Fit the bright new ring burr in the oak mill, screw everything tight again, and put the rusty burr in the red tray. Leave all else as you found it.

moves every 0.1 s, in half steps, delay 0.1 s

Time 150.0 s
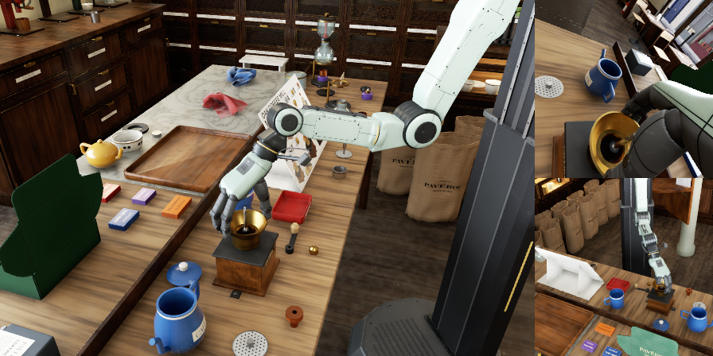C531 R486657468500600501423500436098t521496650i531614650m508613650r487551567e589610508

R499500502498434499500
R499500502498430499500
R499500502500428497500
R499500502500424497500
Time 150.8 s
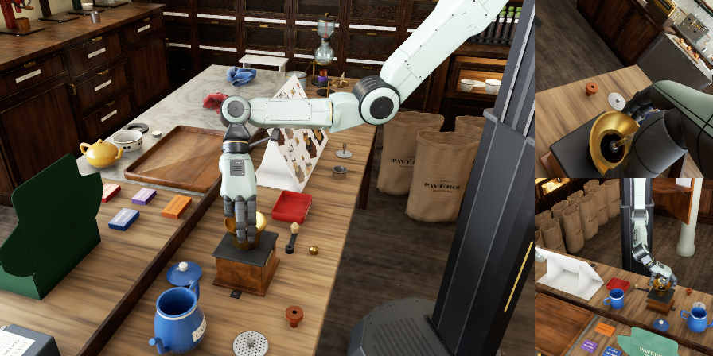C531 R486657468499600500519500402098t521496649i531614650m508613650r487551567e559591507

R499498502500476497500
hold
hold
R497498500t498508501i499494501m500495500
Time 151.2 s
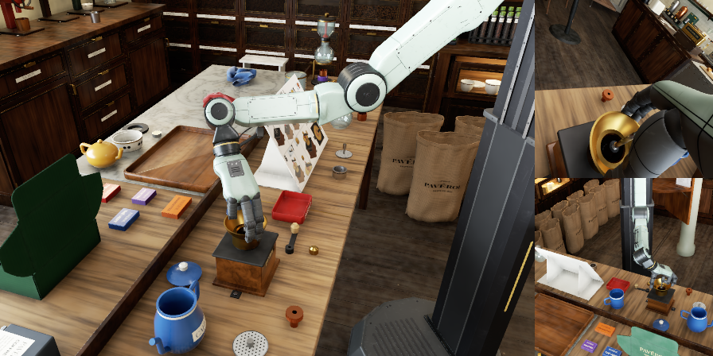C531 R486657468499600500535500406098t520497649i531614650m508613650r487551567e555587506

Rt500503500i500498500m500498500
Rt501500500i500501500m500501500
R497498500501506498500t500499500
R499498502501526498500m500501500
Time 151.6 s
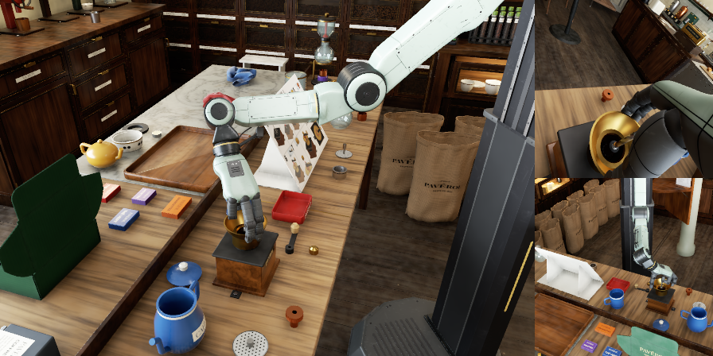C531 R486657468499600500534500406100t521496649i531616650m508615650r487551567e555587506

R502500501500548500500t499499500i499500500
R502500501500560500500t500497500i499502500m500502500
R502500501498568499500t500497500i500504500m500504500
R502500501498576499500i500503500m500503500
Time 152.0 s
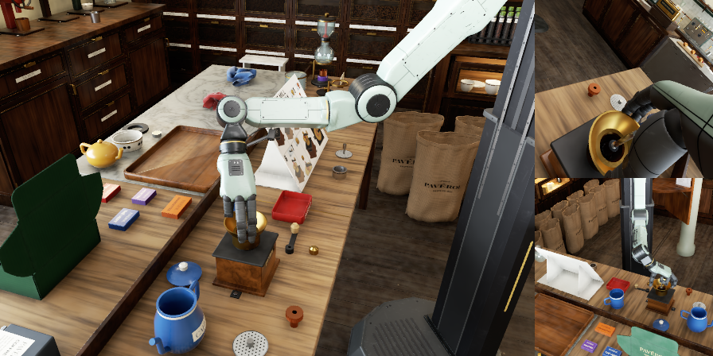C531 R486657468500600501498501400105t520493649i531618650m508616650r487551567e569599508

R501502498500576500500t500499500i500503500m500504500r500498505
R501500498502574501500t499499500m500503500r500498506
R501500498500570500500t499500500r500500508
R501502498499566502500r500499507
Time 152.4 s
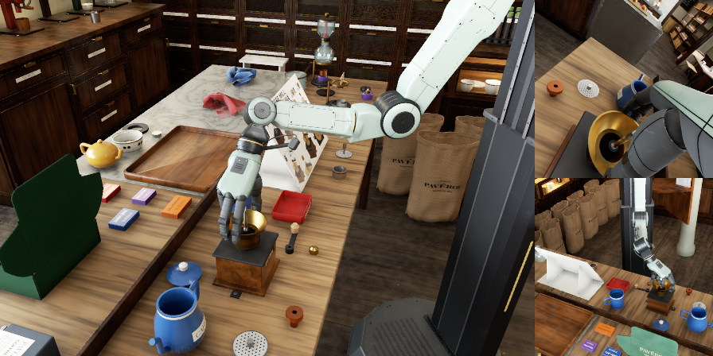C531 R486657468501600500444501417111t520491649i531622650m508621650r487549572e585608508

R500502500500564503500r500499506
R500502500502562501500t500499500
R501502498500560500500r500500502
R501502498500560500500
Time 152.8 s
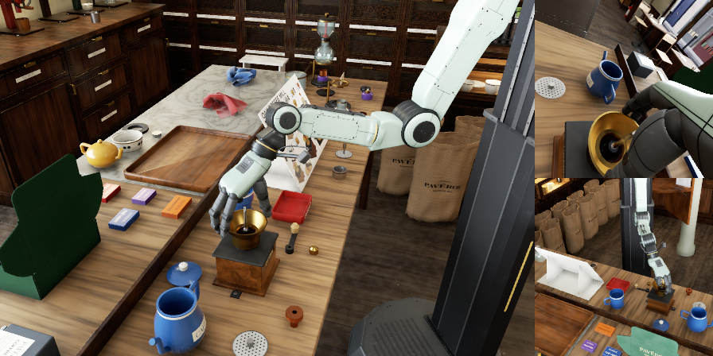C531 R486657468500600500412500453111t519491649i531622650m508621650r487548579e594612506

R500502500503560500500r500500501
R500500500503560500500
R501502498502560501500
R501502498500560500500
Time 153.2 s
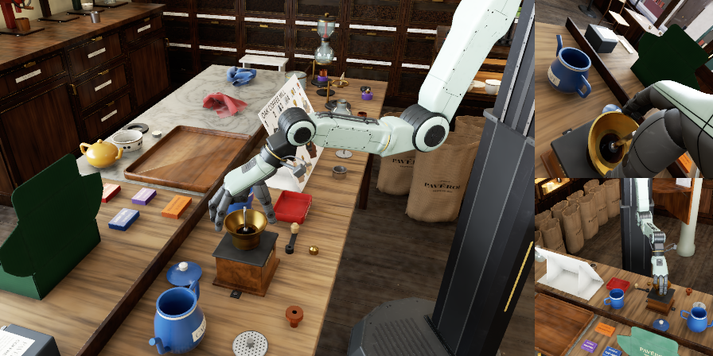C531 R486657468500600500400500497112t520491649i531622650m508621650r487549580e596612503

R500502500501562498500
R498500499501564498500
R500500497501568498500
R500500497501570498500
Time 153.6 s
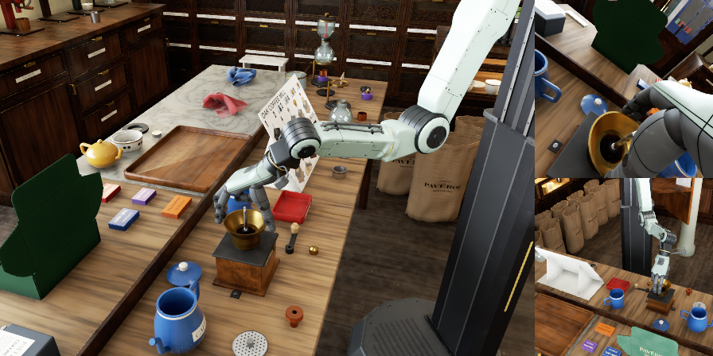C531 R486657468500600499410500544112t520491649i531622650m508621650r487549580e591609496

R500500500501576498500
R500500500501578498500
R501500498501578498500
R500500500502576497500
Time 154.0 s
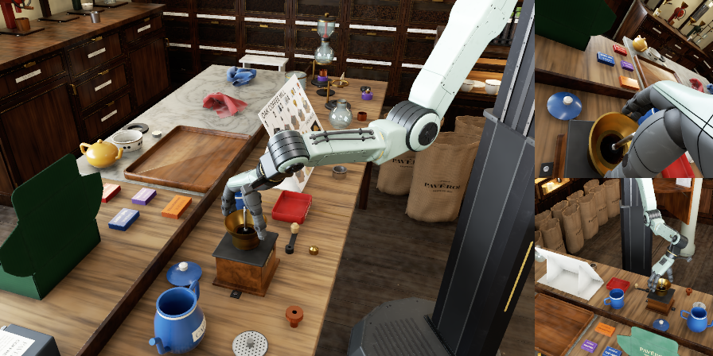C531 R486657468499600499448500586112t520491649i531622650m508621650r487549580e579601486

R500500500502568497500
R500498500501560498500
R500498500500550497500
R500498500500528497500
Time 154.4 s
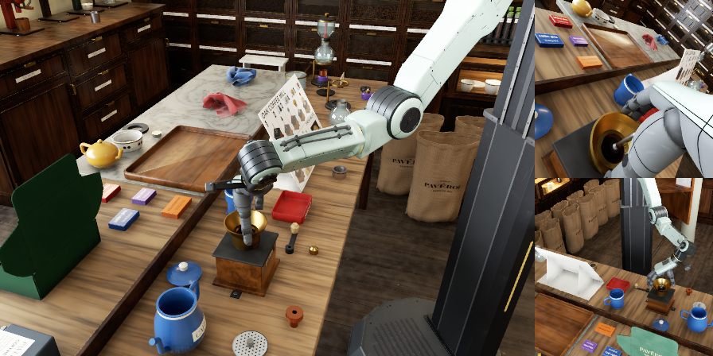C531 R486657468499600500496500600112t520491649i531622650m508621650r487549580e565587479

hold
hold
hold
R500500500t500503500i500496500m500498499
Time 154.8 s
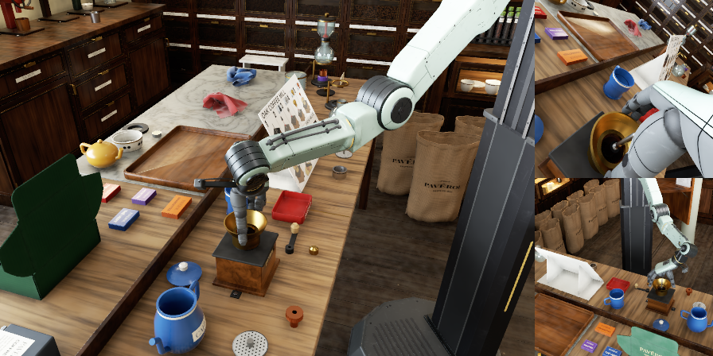C531 R486657468500600500504500600112t520491649i531622650m508621650r487549580e563586478

R500502500t500506500i500494500m500496499
R500504500i500494500m500495500
Rt500504500i500494500m500494500
R502500501500498500500t500499500i500494500m500494500
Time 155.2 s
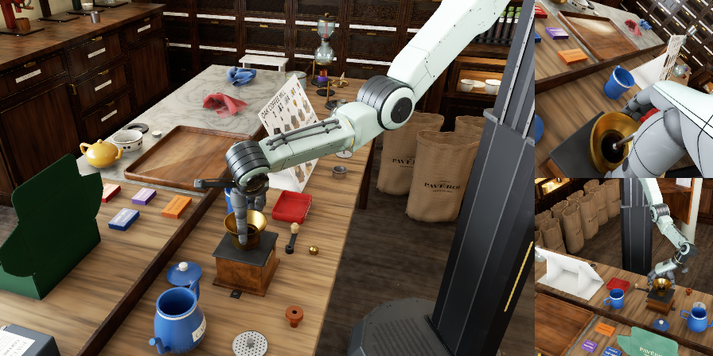C531 R486657468500600500503500600102t520495648i531615650m508617650r487549580e563585478

Ri500499500m500495500
R500500500m500495500
Rt500509501i500497500m500498500r500500499
R501500498500498500500t500515502i500492501m500496500r500500497
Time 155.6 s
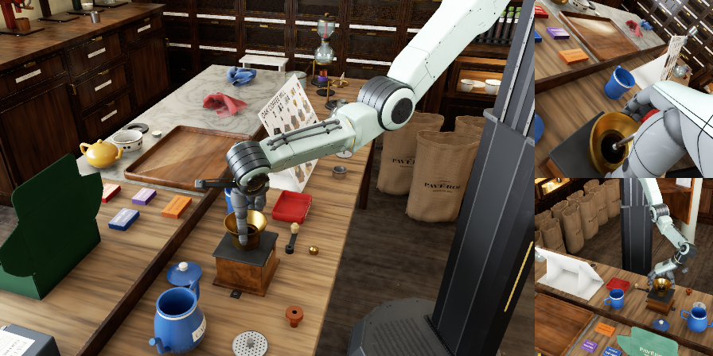C531 R486657468500600500503500600100t520494648i531614650m508612650r487549580e564586479

Rt500520502i500490501m500494500r500500496
R500500500m500492500
R500500500500496500500i499490501r500500497
R500500500500474500500r500500497
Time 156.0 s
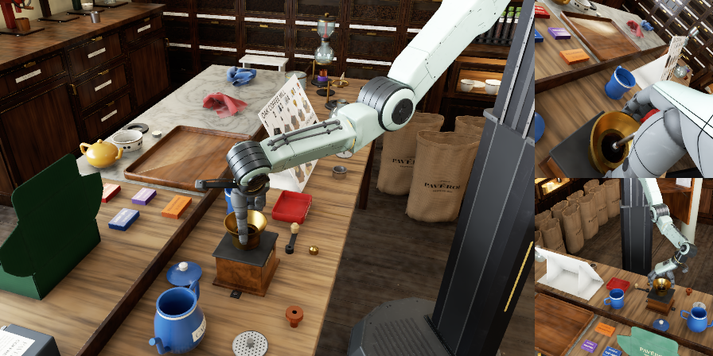C531 R486658468500600500501500600096t520497649i531613650m508612650r487549576e564587479

R500500500500450500500r500500497
R500500500500438500500r500500497
R502500501500430503500r500501497
R502500501499424502500
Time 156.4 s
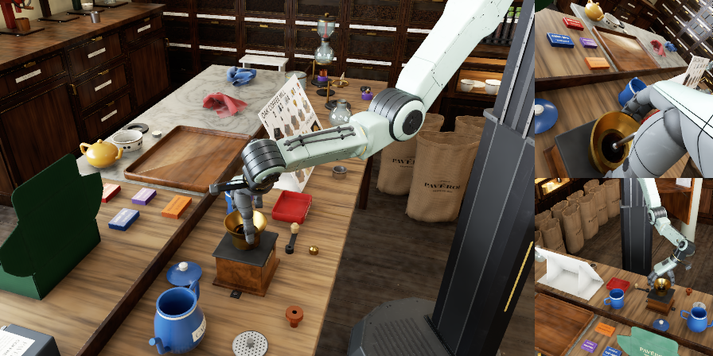C531 R486657468501600500465500594096t520497649i531612650m508612650r487549572e577599485

R500500500500420500500r500501497
R500500500500420500500
R502500501499424502500
R500500503499428502500r500501498
